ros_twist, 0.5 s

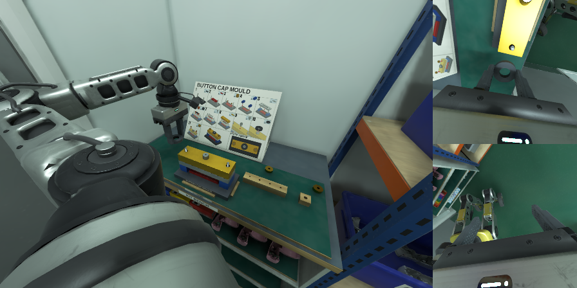R 200 -299 1053, 0 0 -100, 0 -100 0, 110. L 194 520 974, 0 1 -100, -87 -50 0, 44. Base. Head 58 35. Camera 87 75 1250, 43 69 -58, 85 -53 0

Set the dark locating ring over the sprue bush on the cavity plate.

right_twist: {linear: {x: 0.000, y: 0.000, z: 0.000}, angular: {x: 0.00, y: 0.00, z: 0.00}}
right_gripper: {position: 0.110}
left_twist: {linear: {x: 0.100, y: -0.195, z: -0.009}, angular: {x: 0.00, y: 0.00, z: 0.00}}
left_gripper: {position: 0.034}
cmd_vel: {linear: {x: 0.000, y: 0.000}, angular: {z: 0.000}}
head: {pan: 0.00, tilt: 0.00}
